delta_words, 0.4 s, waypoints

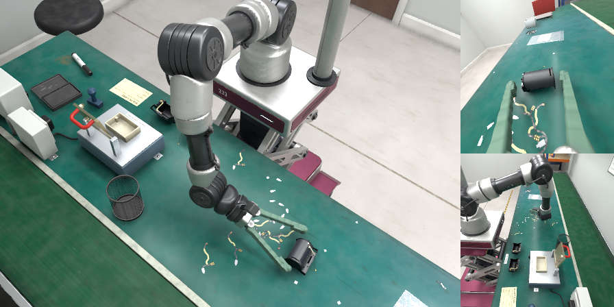R 179 953 468, 82 43 -38, -45 5 -89, 96. Camera 982, 2 78 63, 100 -2 0

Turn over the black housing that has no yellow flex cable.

R right 6 down 4 near 4 ccw 1
